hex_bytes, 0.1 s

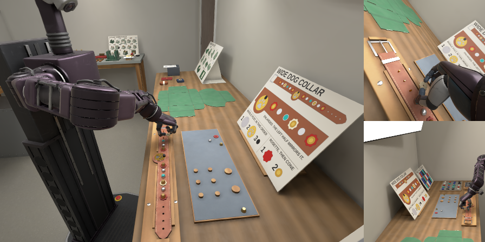R -71 419 654, 1 100 0, 90 -1 43, 9, tips 15 24 90, 15 54 92, 5 37 58, -8 35 51, -18 34 46. Camera 1339, -2 48 88, 100 4 0

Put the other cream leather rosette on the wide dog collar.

8327D082A8027F77EDEE2800800800800800800800800800800800800800800800
